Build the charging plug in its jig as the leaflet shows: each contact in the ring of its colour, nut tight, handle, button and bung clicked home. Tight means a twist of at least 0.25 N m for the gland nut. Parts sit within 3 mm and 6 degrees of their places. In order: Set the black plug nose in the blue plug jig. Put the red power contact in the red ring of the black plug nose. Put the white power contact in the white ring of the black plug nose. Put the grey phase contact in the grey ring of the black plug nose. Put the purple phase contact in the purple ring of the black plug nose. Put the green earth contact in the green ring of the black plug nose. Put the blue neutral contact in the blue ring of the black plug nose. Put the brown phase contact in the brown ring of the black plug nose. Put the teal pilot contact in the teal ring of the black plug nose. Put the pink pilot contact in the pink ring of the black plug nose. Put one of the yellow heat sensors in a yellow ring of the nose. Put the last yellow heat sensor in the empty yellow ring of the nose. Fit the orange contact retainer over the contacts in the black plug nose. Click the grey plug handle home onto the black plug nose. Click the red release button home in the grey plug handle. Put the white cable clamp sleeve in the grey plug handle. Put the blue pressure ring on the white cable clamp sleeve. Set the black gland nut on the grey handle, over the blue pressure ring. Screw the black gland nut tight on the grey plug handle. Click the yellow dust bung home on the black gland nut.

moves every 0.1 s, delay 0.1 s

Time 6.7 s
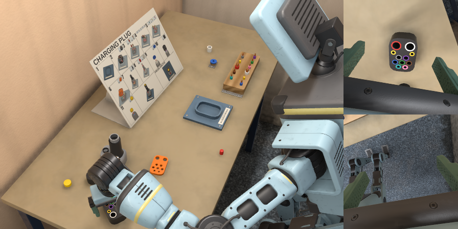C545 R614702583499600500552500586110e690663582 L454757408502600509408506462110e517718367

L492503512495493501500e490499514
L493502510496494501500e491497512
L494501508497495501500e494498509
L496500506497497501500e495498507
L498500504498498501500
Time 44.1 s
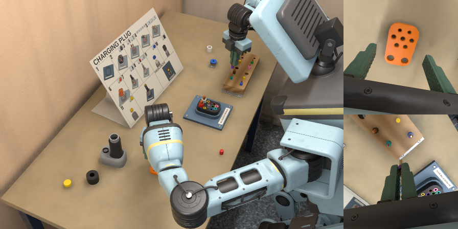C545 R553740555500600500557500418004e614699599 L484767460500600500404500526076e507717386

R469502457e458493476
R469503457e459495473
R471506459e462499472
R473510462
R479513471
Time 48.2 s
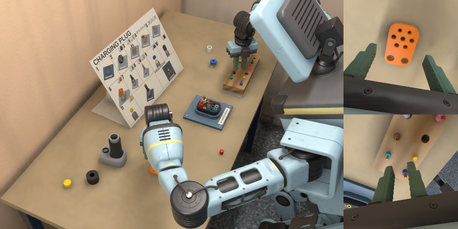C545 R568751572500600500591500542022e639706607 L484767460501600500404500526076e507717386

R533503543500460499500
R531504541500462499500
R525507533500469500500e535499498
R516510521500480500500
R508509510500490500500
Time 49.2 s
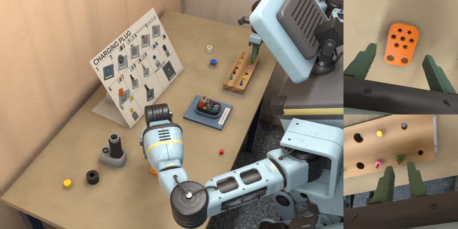C545 R585756594499600500542500591022e661707607 L484767460501600500404500526076e507717386

R499509499
R500508499
R500505500
R500506500
R500508500
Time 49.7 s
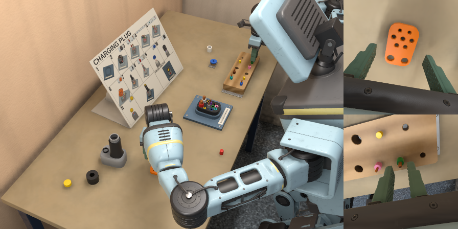C545 R585760594500600500542500591022e661709607 L484767460501600500404500526076e507717386

R500506500
hold
hold
R500500500500500500478
hold
hold
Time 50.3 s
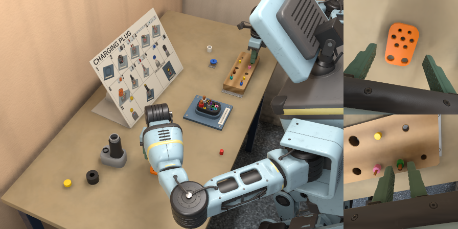C545 R585761594500600500542500591015e661709607 L484767460501600500404500526076e507717386

hold
R500498500
R500490500
R499480499
R498471497
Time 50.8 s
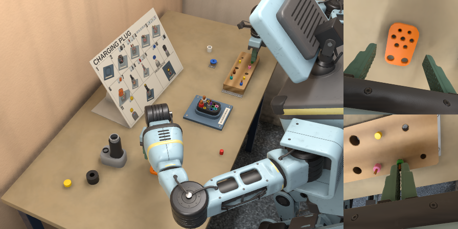C545 R585758594499600500542501591004e661708607 L484767460501600500404500526076e507717386

R495467492
R486470480
R477477467e466490502
R471483459e457488500
R470488457
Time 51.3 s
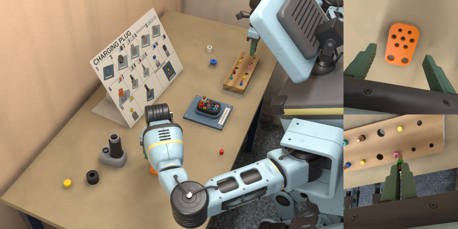C545 R577743583500600500542500591004e646703607 L484767460501600500404500526076e507717386

R470492456500500500500
R470494456500500500500
R469495456
R469497455e453492485
R470499455e454490481
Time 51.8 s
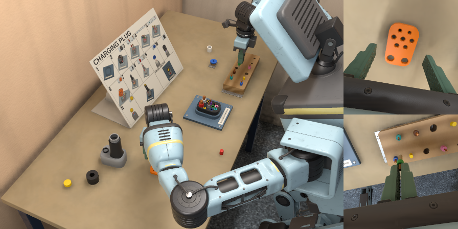C545 R561740559500600500542500591004e619699601 L484767460501600500404500526076e507717386

R470500456
R469501456
R469503455
R470505456
R473509459
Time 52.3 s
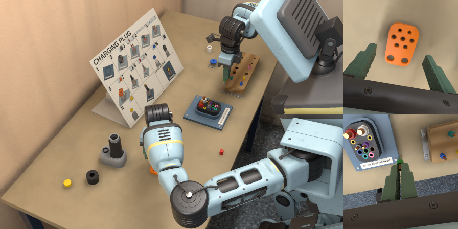C545 R544740534501600500542500591004e595698587 L484767460501600500404501526076e507717386

R479514469
R486518480
R494520491500500501500
R499518498
R501511500
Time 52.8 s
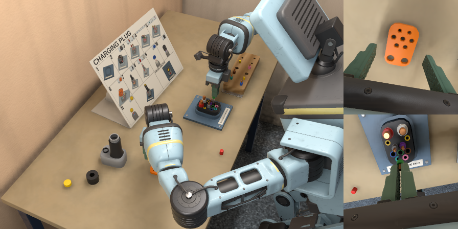C545 R536749522500600500542500591004e587702579 L484767460501600500404500526076e507717386

hold
R500500500
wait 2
R500501501
R500503501
R500507501
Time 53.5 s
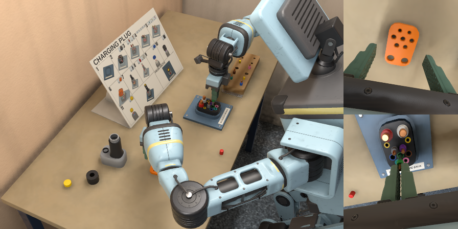C545 R536751522500600500542500591004e587703580 L484767460501600500404500526076e507717386

R500511500
R500514500e499503499
R500514500
R500511500
R500509500
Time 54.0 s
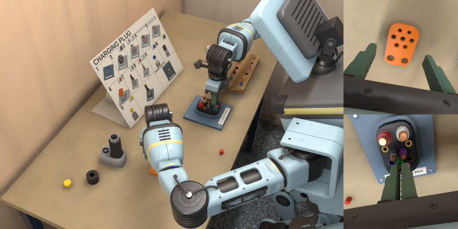C545 R536758522500600500542500591004e587705580 L484767460501600500404500526076e507717386

hold
hold
R500501500500500500510
R500501500500500500505
hold
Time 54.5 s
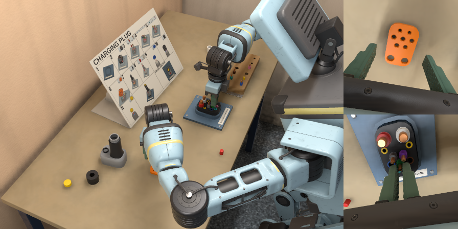C545 R536759522500600500542500591013e587706580 L484767460501600500404500526076e507717386

hold
R500498500
R500491501
R502483503500502500513
R512483513500511500500
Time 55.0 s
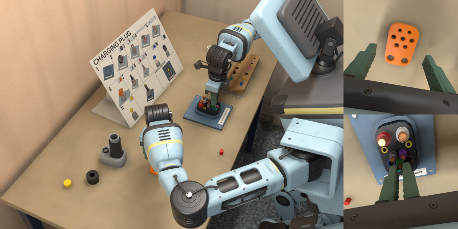C545 R536755523500600500543500590017e588704580 L484767460501600500404500526076e507717386

R522488525500522500500
R531493535500530500500
R536495540500534500500
R537497541500536500500
R536500541500536499500e547499527
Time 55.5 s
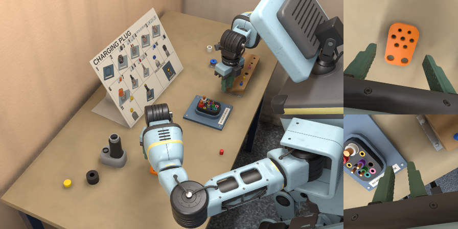C545 R553751541499600500584501554021e607703596 L484767460501600500404500526076e507717386

R535503539500534499500e548499523
R532505535500531500500e547501519
R523509525501522500500
R512512513501511499500
R504508505500504499500
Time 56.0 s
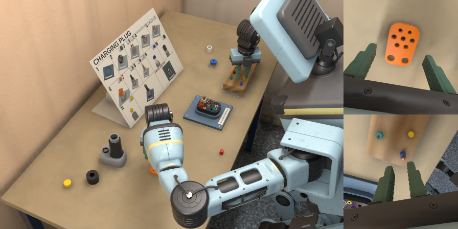C545 R567755557500600500599500510021e627704604 L484767460500600500404500526076e507717386

hold
hold
hold
R500505499
R501509498
R501508498
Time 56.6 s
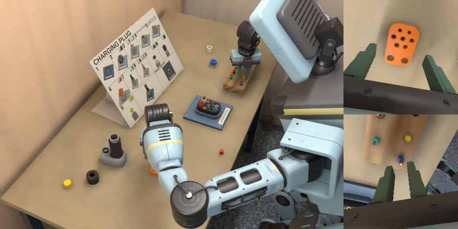C545 R567757557500600500600500509021e627705604 L484767460501600500404500526076e507717386

R500506500
R500507500
R500509500
R500506500
R500502500
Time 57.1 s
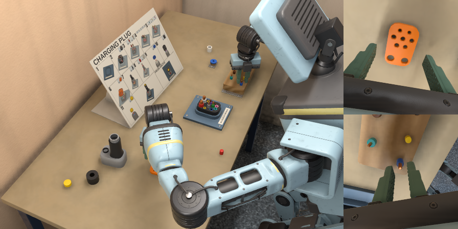C545 R567761557500600500600500509021e627707604 L484767460501600500404500526076e507717386

hold
R500500500500500500478
hold
hold
hold
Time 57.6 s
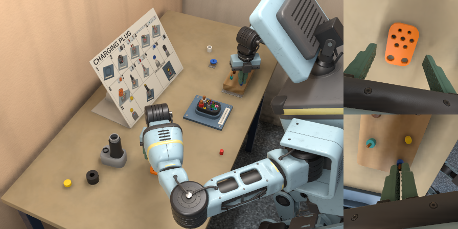C545 R567761557500600500600500509004e627707604 L484767460501600500404500526076e507717386

R500494500
R500485500
R499477498
R497473496
R489475488
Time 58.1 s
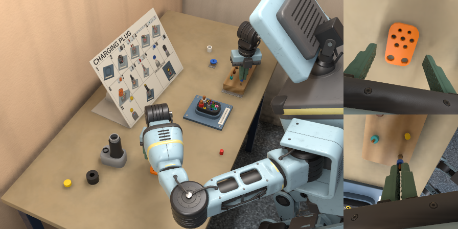C545 R567753556500600500600500509004e626704604 L484767460501600500404500526076e507717386

R478480476e468485488
R470484466
R466486461
R465489460
R464490459500500501500
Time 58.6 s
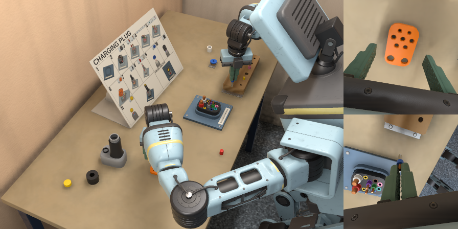C545 R551744538501600500600499509004e604697593 L484767460501600500404501526076e507717386

R464493459
R465497460e462493465
R470504466
R479512476
R489517487
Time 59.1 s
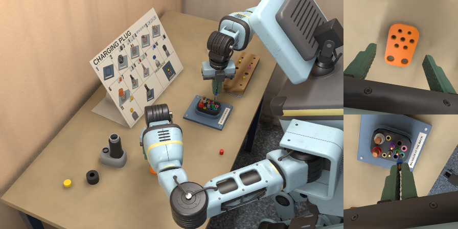C545 R534744519501600500600499510004e585696576 L484767460500600500404500526076e507718386

R496521496
R499516499
R501508500
hold
hold
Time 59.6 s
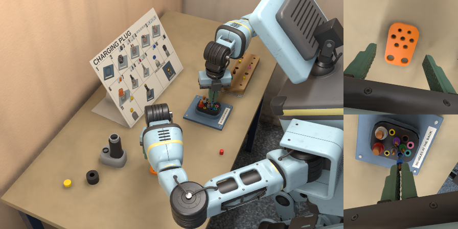C545 R533751518500600500600500510004e584700576 L484767460501600500404500526076e507718386

hold
R500501500
R499503500
R499508501
R500511500
R501514500
R500514500
